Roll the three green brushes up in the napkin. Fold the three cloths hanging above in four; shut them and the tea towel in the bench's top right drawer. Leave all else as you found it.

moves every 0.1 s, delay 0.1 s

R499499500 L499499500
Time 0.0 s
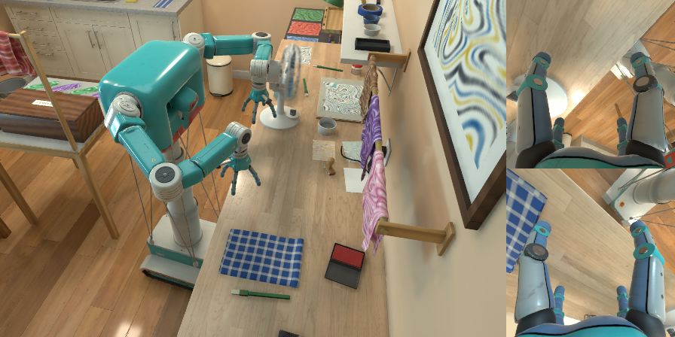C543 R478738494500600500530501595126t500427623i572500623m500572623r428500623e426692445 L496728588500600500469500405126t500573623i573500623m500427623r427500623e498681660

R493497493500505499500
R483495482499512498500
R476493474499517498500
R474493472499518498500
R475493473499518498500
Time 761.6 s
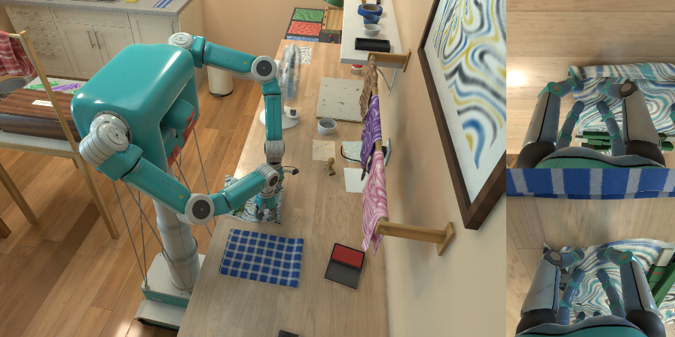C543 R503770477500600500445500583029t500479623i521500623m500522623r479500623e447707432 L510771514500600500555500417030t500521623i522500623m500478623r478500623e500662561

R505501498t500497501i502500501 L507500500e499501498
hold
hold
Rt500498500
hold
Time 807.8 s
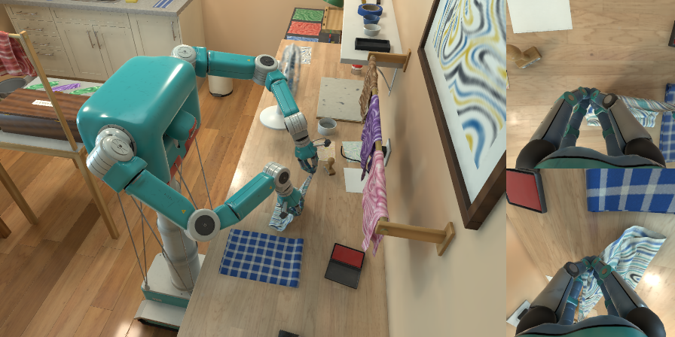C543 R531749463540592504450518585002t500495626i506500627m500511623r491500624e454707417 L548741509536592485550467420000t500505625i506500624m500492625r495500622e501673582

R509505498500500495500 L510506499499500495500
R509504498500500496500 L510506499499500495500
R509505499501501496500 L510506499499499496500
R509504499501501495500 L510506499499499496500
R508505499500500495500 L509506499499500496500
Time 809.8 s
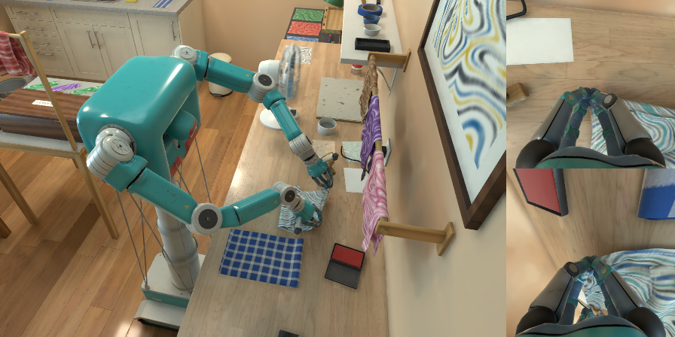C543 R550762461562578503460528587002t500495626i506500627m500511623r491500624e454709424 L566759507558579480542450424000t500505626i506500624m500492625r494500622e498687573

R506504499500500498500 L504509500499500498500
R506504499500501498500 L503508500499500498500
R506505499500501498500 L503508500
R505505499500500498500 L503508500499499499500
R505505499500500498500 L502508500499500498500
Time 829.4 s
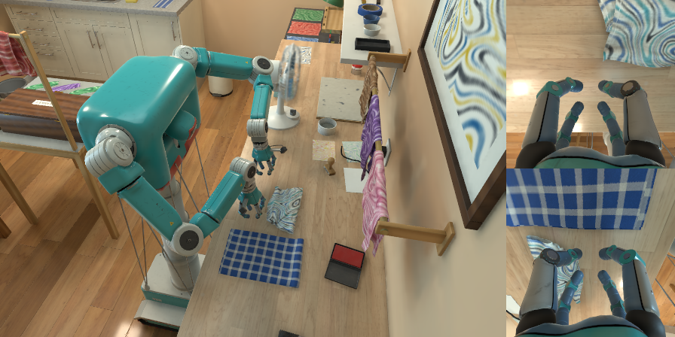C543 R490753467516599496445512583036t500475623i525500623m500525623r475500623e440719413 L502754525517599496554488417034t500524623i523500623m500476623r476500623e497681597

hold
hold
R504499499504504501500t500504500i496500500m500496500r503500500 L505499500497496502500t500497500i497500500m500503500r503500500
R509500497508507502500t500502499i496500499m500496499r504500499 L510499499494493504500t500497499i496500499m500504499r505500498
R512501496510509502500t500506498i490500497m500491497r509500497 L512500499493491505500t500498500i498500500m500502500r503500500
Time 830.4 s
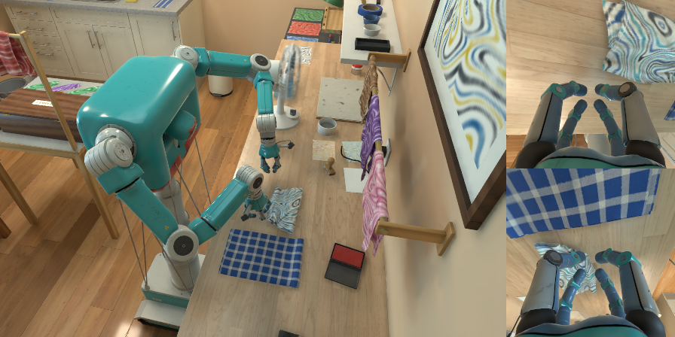C543 R496753465514598514462492592024t500481622i518500622m500518622r482500621e437721411 L509755524510598483570481431020t500517621i515500621m500484621r485500621e494682603

R511501496510509501500i502500501m500502501r499500501 L511501499492491505500
R510501497510508502500t500499501i501500501m500501501r498500501 L511501499492491505500i501500500m500499500r501500500
R510502498510509503500t500503499i495500499m500495499r504500499 L511502499492491506500t500497499i494500498m500506498r506500498
R511504497510509505500t500502500i499500500m500499500r502500500 L511503498492491508500t500498500i499500500m500502500r501500500
R511505496510509505500t500504499i494500498m500494498r506500498 L511505497492491509500t500496499i495500498m500505498r505500498
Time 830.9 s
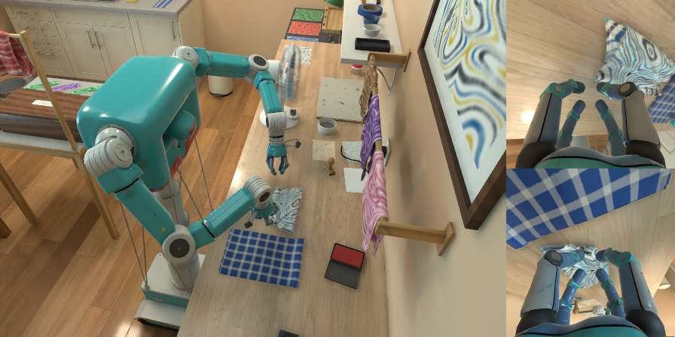C543 R503754463514594530478473594026t500480623i518500623m500519623r480500623e435722412 L515756523504596471582480447026t500520623i519500623m500480623r482500623e492684606

R511504497510509505500t500499500i501500500m500501500r499500500 L511504497492490509500t500500501i502500501m500499501r498500501
R511505497510510505500t500500501i502500501m500502501r499500501 L510505497492490509500
R511504497510510505500t500499501m500503501 L510504497491491509500
R510505497510509505500 L510505497491491509500
R510505497510509506500i501500500 L511505497492491508500
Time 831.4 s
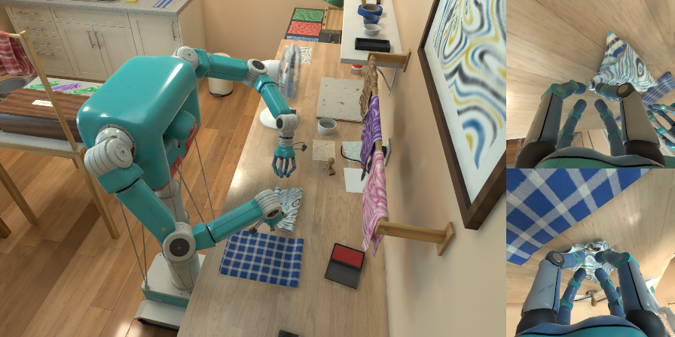C543 R509757462511588545498455589023t500481623i518500623m500518623r481500623e436723414 L521759521494590457593489465023t500518623i518500623m500482623r482500623e490690605

R510505497510509506500 L510505497492490509500
R510506498509509505500 L509506498492491509500
R508507499507506502500 L507508498494495505500
R507507499504502500500 L506508498496498502500
R506508498502500499500 L506509498497500501500
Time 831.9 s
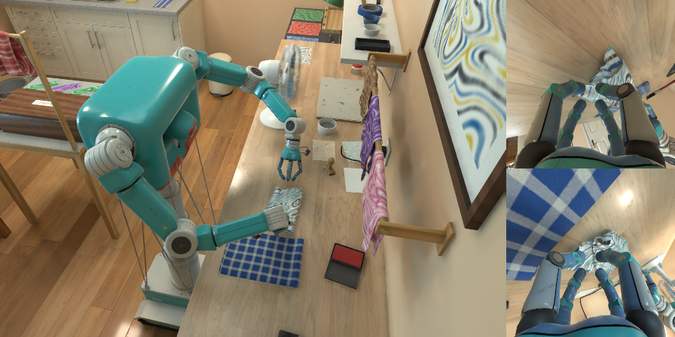C543 R515761461511580558516441579024t500481623i519500623m500519623r481500623e438723417 L527763520489582443598500480023t500519623i519500623m500482623r482500623e488696603

R506508499501500499500 L505509498497500500500
R503505500501500500500 L503505499
hold
hold
hold
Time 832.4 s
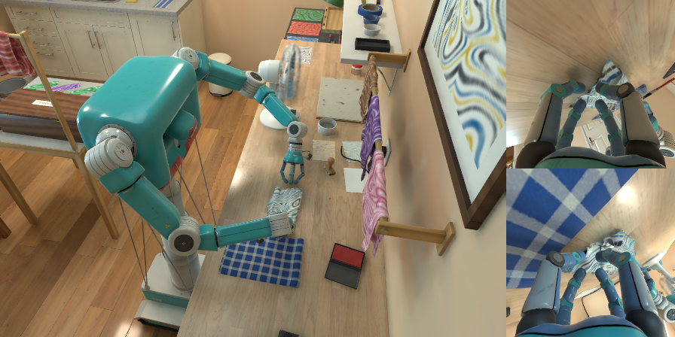C543 R517764460512579560515438577024t500481623i519500623m500519623r481500623e439722418 L529766519488579440598500480023t500519623i519500623m500482623r482500623e487700600

R499499501501500500500t500492500i508500500m500508500r492500500 L499499499499500500500t500508500i508500500m500492500r492500500
R500499502t500490500i510500500m500510500r490500500 L499499497498500500500t500510500i510500500m500490500r490500500
R500499502502500499500 L498499496498500500500m500491500
R501499501 L498498497498500501500r495500500
R500499501502500499500 L498498497498500501500
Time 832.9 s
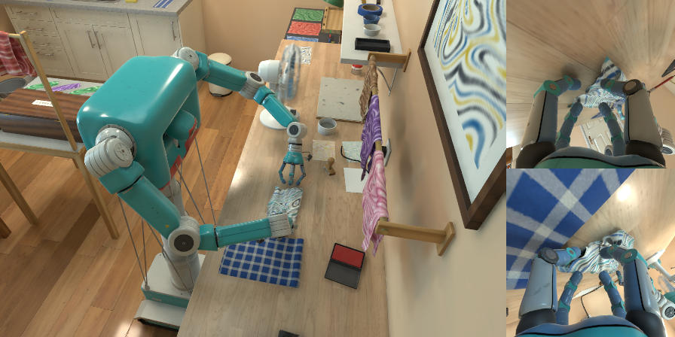C543 R518764461512577562515437576042t500472623i527500623m500527623r473500623e439722418 L529766518488578438598499480042t500528623i527500623m500473623r473500623e487700600

R501498502 L499499496498500500500
R500499502502500500500 L499499496498500500500
R500499501502500500500 L499498497498500500500
R500499501502500500500 L499498497498500500500
R501499502502500499500 L498499496
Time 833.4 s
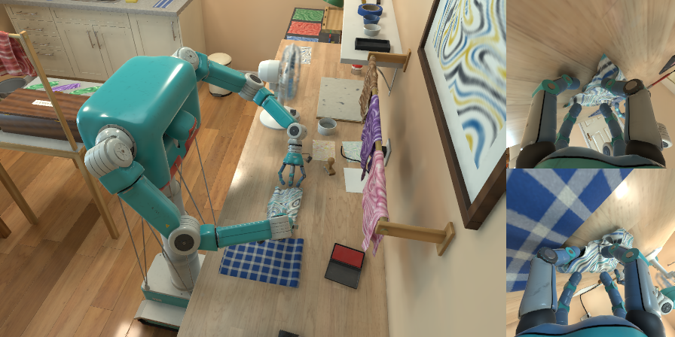C543 R518764462513575565515434574044t500471623i528500623m500529623r471500623e439722419 L528766516487575435598499480044t500528623i529500623m500471623r472500623e486702599

R501500502 L498499495499500500500
R500501503 L498499495
R499501504 L498499495
R500501504 L498499494
R500500504 L498499495
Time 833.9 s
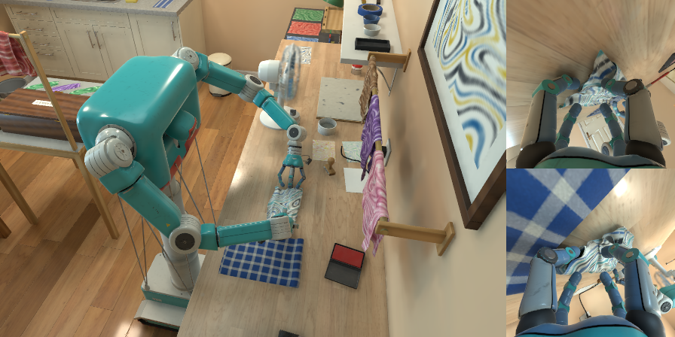C543 R519765463513574566514433573044t500471623i528500623m500529623r471500623e440722420 L528767513487574434598499480044t500528623i529500623m500471623r472500623e486703597

R500499504 L499499496
R500499505 L499499496
R500499505 L498499496
R500499505 L498498496
R500499505 L498498496
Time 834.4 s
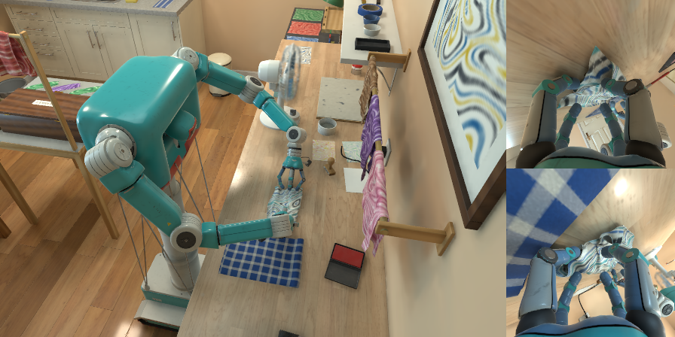C543 R519766465513574566514433573043t500472623i529500623m500529623r471500623e440722421 L527767511487574434598499480044t500528623i529500623m500471623r472500623e487703595

R500499505 L498499496
R500499505 L498499496
Rt500499500
hold
hold
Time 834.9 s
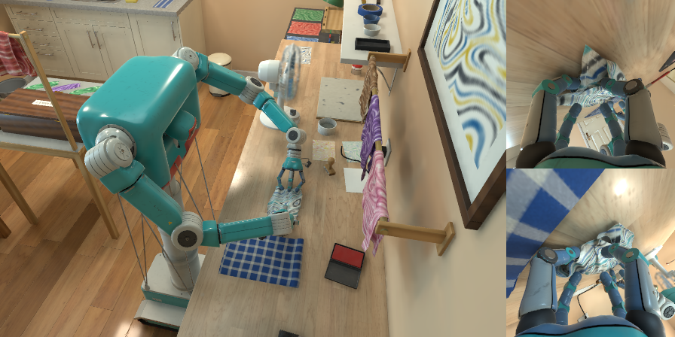C543 R520766467513574566514433573043t500472623i529500623m500529623r471500623e441722423 L527767509487574434598499480044t500528623i529500623m500471623r472500623e487703594

R500497501 L499497499
R500496502 L499496498
R500495503 L499495498
R499494503 L498495498
R499494504 L498495497i498500500
R500495504t500502500 L498495497
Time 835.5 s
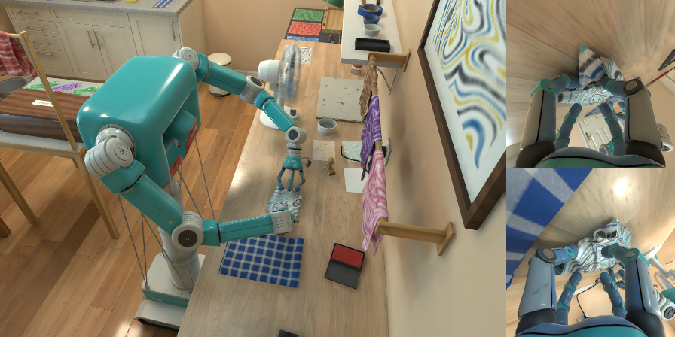C543 R520764468513574566514433573046t500469623i529500623m500529623r471500623e441722423 L527765508487575435598499480044t500528623i531500624m500471623r472500623e487703594

R500495504 L498494496i496500499
R500495504t500504499 L498494496i494500499e503496499
Rt500505499 Li492500499
Rt500506499 Li490500498
Rt500507499 Li489500498
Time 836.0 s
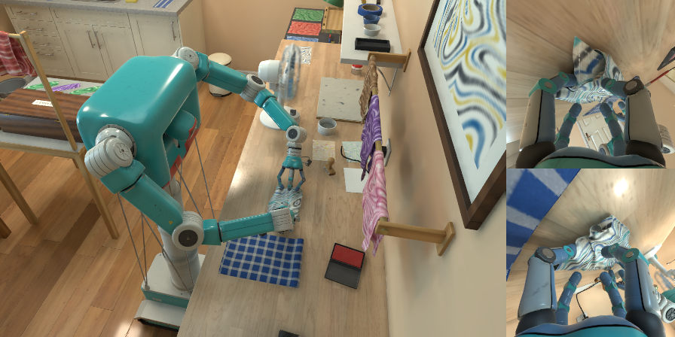C543 R520763469513575565514433573047t500468624i529500623m500529623r471500623e442721423 L527764508487575435598499480044t500528623i535500624m500471623r472500623e488701595

Rt500507498 Li488500497
Rt500508498 Li487500497
Li486500497
Rt500507498 Li486500497
Rt500508498 Li486500497
R499497504 Li485500497
R500495504 L498495495i485500496
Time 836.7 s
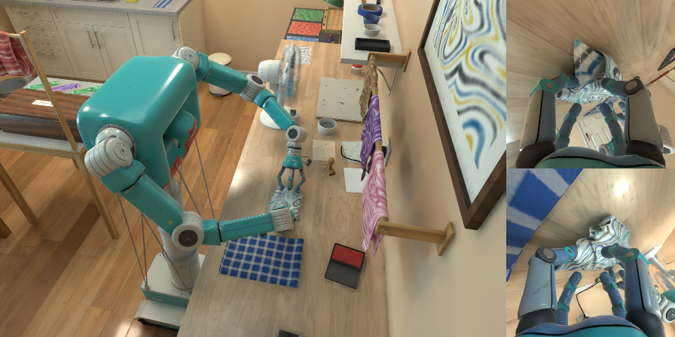C543 R520763469513575565514434573045t500470623i529500623m500529623r471500623e442721423 L527764508488575435598499480044t500528623i532500624m500471623r472500623e488701595

R500493504501500499500 L498492495i485500496
R501492504t500508499 L498491495i485500496
R500493504501500499500 L498491495498500499500i484500496
R501492504t500509498 L499491495
R501492504501500499500t500509498 L499491494
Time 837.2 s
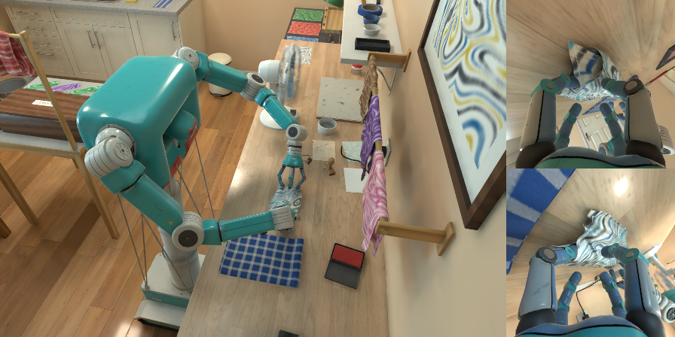C543 R521760468514575565514434574045t500470624i529500623m500529623r471500623e442721422 L527761508488575435598499481044t500528623i531500623m500471623r472500623e489700596

R501492505501499498500 L499491494498501499500i484500496
R502493505501499498500 L500492494498501498500i484500495
R502492505501500498500 L500492494498500498500
R502492504501500497500 L500491493
R502493504 L501491493497500498500i484500495
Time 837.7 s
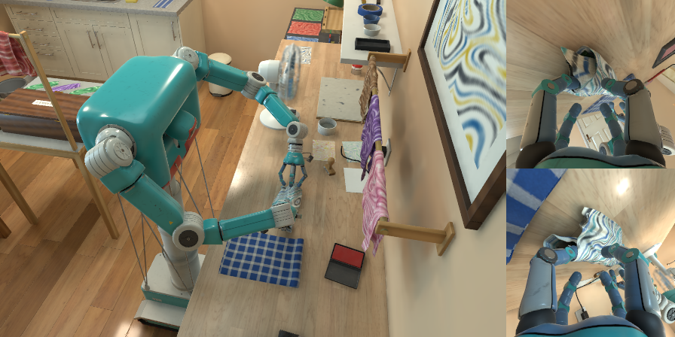C543 R522757468515575564513434574045t500471623i529500623m500529623r471500623e442721421 L528759508490576435598496481044t500528623i530500623m500471623r472500623e489698597

R503493504501500498500t500509497 L501491493
R503493505501500498500 L501492494498501498500
R503493505501500497500 L501492494
R504493505 L501493494498500499500
R504494505t500508498 L501493493497500499500
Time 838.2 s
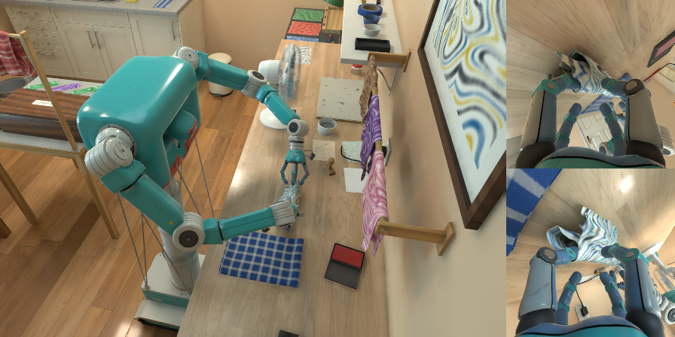C543 R523755467518575563511434575043t500472623i529500623m500529623r471500623e442720421 L530756508492576435598493480044t500528623i529500623m500471623r472500623e490697597

R504494505502499498500 L501494493
R503495505 L501494493498501499500
R503495505501500498500 L501494493498501498500
R504495505 L502494493
R504494505501499498500 L502494493498500499500
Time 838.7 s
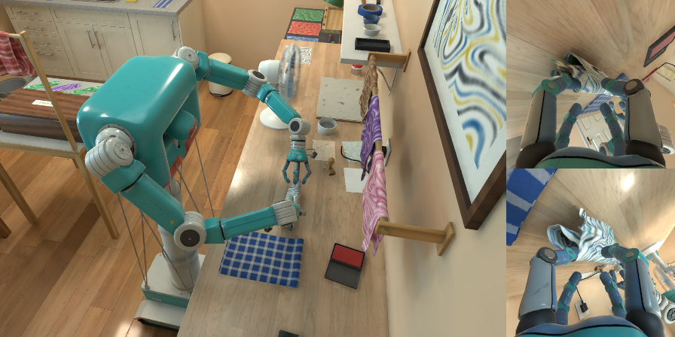C543 R526753467520575563509434575043t500472623i529500623m500529623r471500623e444719421 L532754507494575435598491480044t500528623i529500623m500471623r472500623e490696596

R504495505t500507499 L501495493498500499500i484500496
R502496505
L498496494
hold
Rt500509498 Li484500495
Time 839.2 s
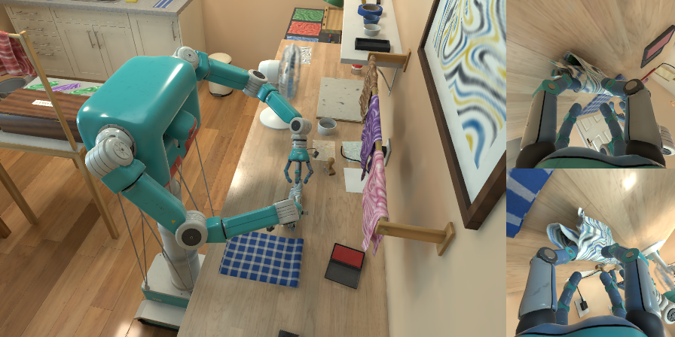C543 R527752467520575563508435575045t500470624i529500623m500529623r471500623e445718421 L534753507495575434598489481044t500528623i529500623m500471623r472500623e491696596

hold
Rt500510497
hold
hold
hold
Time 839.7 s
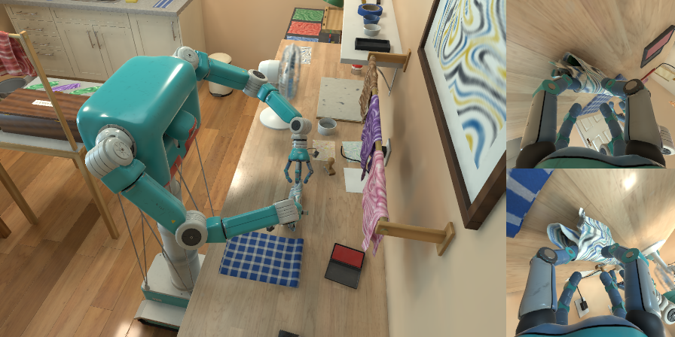C543 R527752467520575563508435575044t500471623i529500623m500529623r471500623e445718421 L534753507495575434598489481044t500528623i529500623m500471623r472500623e491696596

R502498505 L499498494
R504498505502500499500 L502498493
R505498505501500498500 L503497493498500499500i485500495
R505498505 L503497493
R505498505 L502498493497501499500
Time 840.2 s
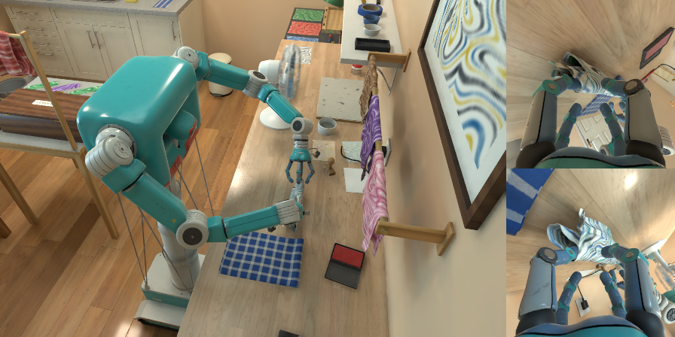C543 R529752466521575563508435575044t500471623i529500623m500529623r471500623e446717421 L536753507496575434598489481044t500528623i528500623m500471623r472500623e491696595

R505498505502499498500 L502498493497501499500i486500495
R505498505 L503498493
R505499505 L503497492498500499500
R505499505501500499500 L502498492i487500496
R505499505501500498500 L502498492498501499500
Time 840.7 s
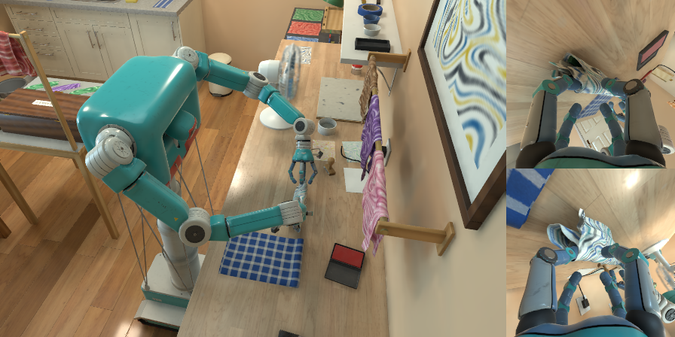C543 R532752466522574563506434575044t500471623i529500623m500529623r471500623e448715422 L539753506497575434597487481044t500528623i528500623m500471623r472500623e492696593

R505499505 L502499492498501499500
R505500505501499498500 L502500492498501499500
R505501505 L502500493
R505502505501500498500 L503500493498500499500i487500497
R505501505 L502501493498500498500
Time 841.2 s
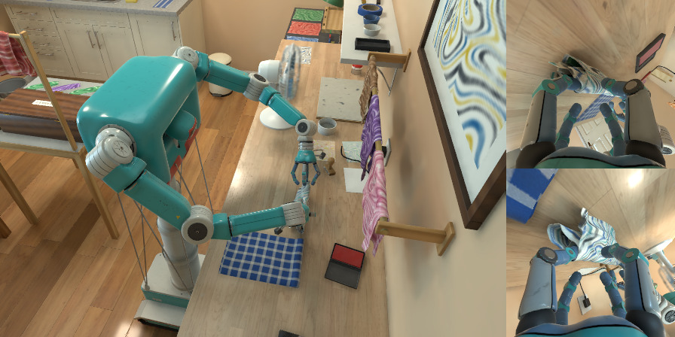C543 R535754465524574562505435576044t500471623i529500623m500529623r471500623e450714423 L542754505498575434597485480044t500528623i528500623m500471623r472500623e492697590

R505501505 L502501492
R505501505501499498500 L502501493498501499500i487500496
R504502505t500508498 L503500493497501499500
R504502505 L502501493
R504502505 L501502493498500499500
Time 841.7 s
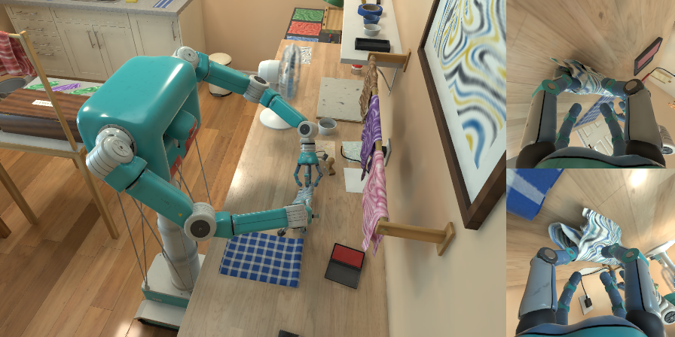C543 R538756465525574562504435576043t500472623i529500623m500529623r471500623e452712424 L545756505500574433597483481044t500528623i529500623m500471623r472500623e492698587

R503502505501500498500 L501502493
R503503505 L501503493
R503503505 L501502493
R503503505t500507498 L501502493498501499500
R503503505 L501502493
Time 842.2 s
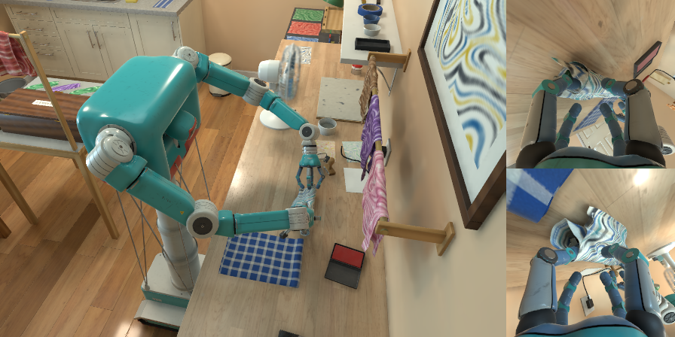C543 R540758464527574562503435576043t500472623i529500623m500529623r471500623e454710426 L547759504501574433596482481044t500528623i529500623m500471623r472500623e492699584

R503502505 L500502492
R502502505501499498500 L499501491498501499500e495511489
R501503506 L498501493e489520488
R501503506 L497502495498500500500e490517490
R501502506
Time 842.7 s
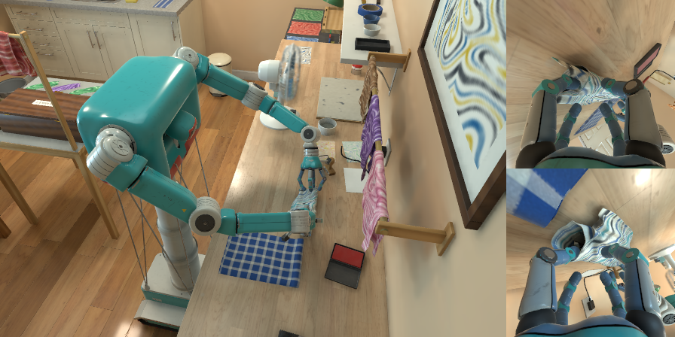C543 R541761464527574562502436576044t500471623i529500623m500529623r471500623e455709427 L548761504502574433596480480044t500528623i529500623m500471623r472500623e490703580

hold
Rt500507499 L497498494
hold
hold
Rt500508498
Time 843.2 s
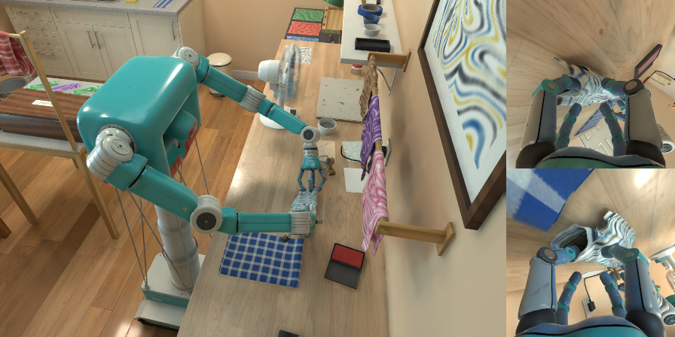C543 R542762464527574562502436576045t500470624i529500623m500529623r471500623e456708428 L548762504502574433596480481044t500528623i529500623m500471623r472500623e489705579

R499496506501500498500t500509498 L496496494
R499494506501500497500 L496494494498501498500
R498493506501499496500 L495492494498501497500
R497492506501499496500t500509497 L494492495498500497500
R497492506501500496500t500509497 L494492495497500497500
